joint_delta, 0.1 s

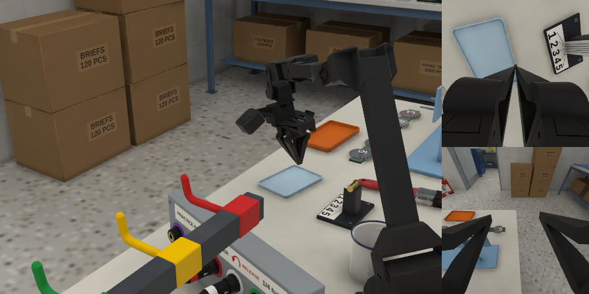R joints -57 -71 146 63 69 110, 267 -478 295, 95 7 -31, 10 -99 8, 66. L joints 30 31 74 10 83 97, 447 206 76, -21 -8 -98, -92 37 16, 2. Camera -187 1095 610, 63 -65 -42, -73 -69 -3

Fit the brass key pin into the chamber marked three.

L488494518537528314498
